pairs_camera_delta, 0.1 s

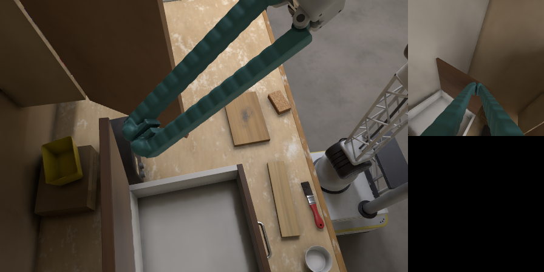R -86 -2 427, -74 60 31, -56 -80 21, 0. Camera 1154, -4 -45 -89

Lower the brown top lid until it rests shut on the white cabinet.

position x=-53 y=+3 z=-21 rotation rx=-1.0 ry=-2.2 rz=+1.7
